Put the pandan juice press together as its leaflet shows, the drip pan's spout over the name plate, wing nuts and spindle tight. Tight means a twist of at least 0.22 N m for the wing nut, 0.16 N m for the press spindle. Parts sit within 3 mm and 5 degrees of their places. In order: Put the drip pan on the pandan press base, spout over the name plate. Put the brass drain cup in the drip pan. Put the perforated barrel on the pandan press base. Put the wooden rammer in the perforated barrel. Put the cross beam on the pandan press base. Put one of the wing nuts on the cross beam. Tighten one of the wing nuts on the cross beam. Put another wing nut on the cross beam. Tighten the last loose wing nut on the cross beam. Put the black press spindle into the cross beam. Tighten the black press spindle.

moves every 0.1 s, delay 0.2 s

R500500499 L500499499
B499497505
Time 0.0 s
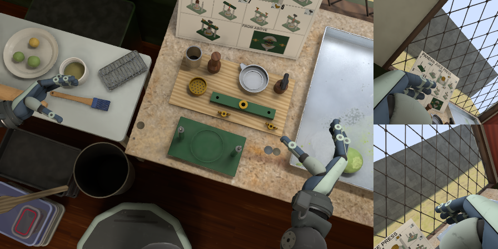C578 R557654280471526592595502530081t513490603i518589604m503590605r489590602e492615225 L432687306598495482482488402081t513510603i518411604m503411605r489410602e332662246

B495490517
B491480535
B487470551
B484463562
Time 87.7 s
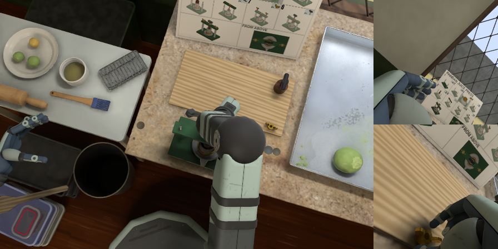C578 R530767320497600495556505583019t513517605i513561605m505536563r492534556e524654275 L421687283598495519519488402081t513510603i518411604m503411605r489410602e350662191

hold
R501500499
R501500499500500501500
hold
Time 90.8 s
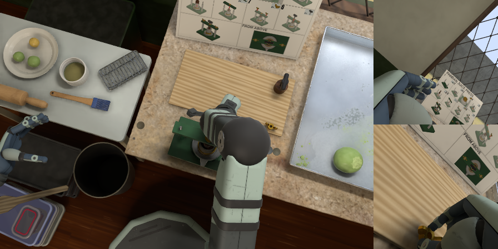C578 R530763322497600495549506587006t513527604i513553605m505538553r492535548e526651274 L421687283598495519519488402081t513510603i518411604m503411605r489410602e350662191

R481462493500480500500
R478465489500481500500
R476468485500481500500e506477478
R475470482500481500500
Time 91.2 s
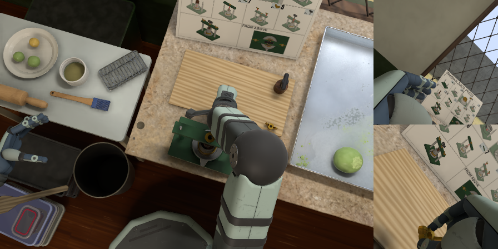C578 R524748322499600495524505597006t513527604i513553605m505538553r492536547e529639265 L421687283598495519519488402081t513510603i518411604m503411605r489410602e350662191

R474472480500481500500
R473474479499481500500
R473476477499480500500
R473478476500481501500
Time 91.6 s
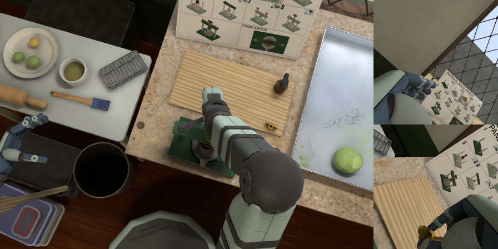C578 R514735316501600495496505600006t513527604i513553605m505538553r492536547e531629255 L421687283598495519519488402081t513510603i518411604m503411605r489410602e350662192

R473480475500482501500
R475483476499483500500
R481488482499487500500
R488493488500491500500
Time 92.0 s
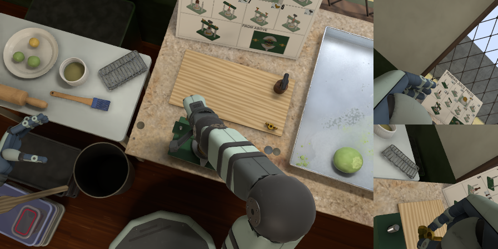C578 R501725305502600496466505594006t513527604i513553605m505538553r492536547e532621244 L421687283598495519519488402081t513510603i518411604m503411605r489410602e350662192

R495497494
R499498497
hold
hold
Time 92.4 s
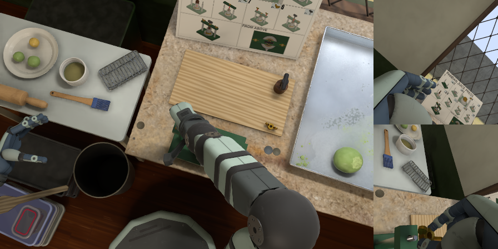C578 R496722301503600496456505590006t513527604i513553605m505538553r492536547e532620242 L421687283598495519519488402081t513510603i518411604m503411605r489410602e350662192

R501500499
R501501500
R500503500
R500504499
R500505499
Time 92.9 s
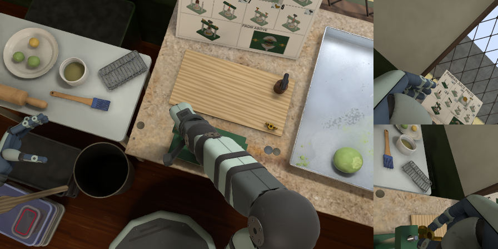C578 R496723301503600496456505590006t513527604i513553605m505538553r492536547e532621242 L421687283598495519519488402081t513510603i518411604m503411605r489410602e350662192

R500505499
R500505499501500500500
R500505498
R501505498
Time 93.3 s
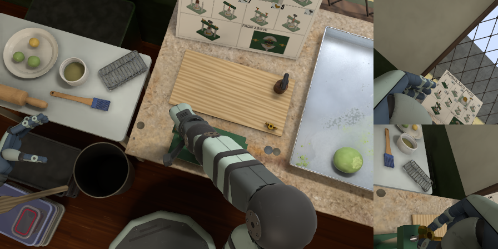C578 R496725301503600496456505590006t513527604i513553605m505538553r492536547e531621244 L421687283598495519519488402081t513510603i518411604m503411605r489410602e350662192

R501504499
R501503499
R500503500
R500503499
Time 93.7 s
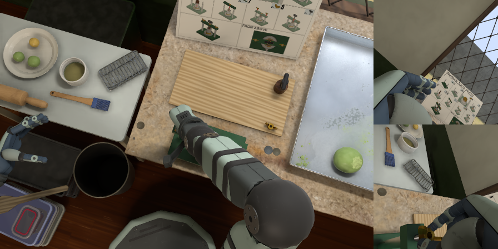C578 R496727300503600496456504590006t513527604i513553605m505538553r492536547e531622245 L421687283598495519519488402081t513510603i518411604m503411605r489410602e350662192

R500504499
R501505499
R501504499
R501503499
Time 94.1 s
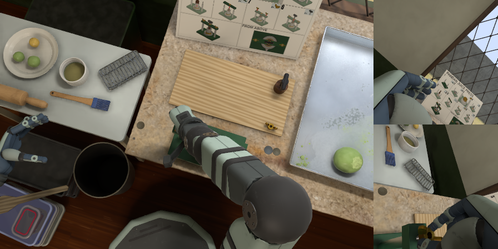C578 R495729300503600497456504590006t513527604i513553605m505538553r492536547e531623247 L421687283598495519519488402081t513510603i518411604m503411605r489410602e350662192

R500503499
R500503499
R501499499
hold
